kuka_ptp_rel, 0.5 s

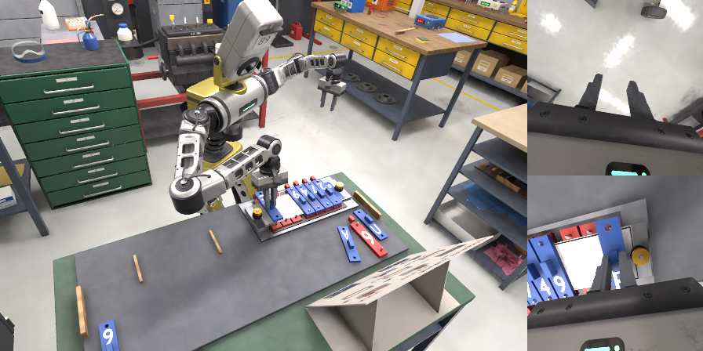R joints 77 56 -73 134 -103 103 104, 352 -207 93, 18 -10 -98, -50 -87 0, 13. L joints 120 96 -95 125 103 -112 -64, 276 399 184, 0 0 -100, -100 10 0, 40. Torso joints 383. Base. Camera 712 -917 860, -38 68 -63, 84 53 7

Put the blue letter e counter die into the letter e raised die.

R: PTP_REL {A1 -1.49, A2 0.55, A3 -1.10, A4 0.25, A5 -2.55, A6 -1.06, A7 -0.30}
R: GRIP(0.2)
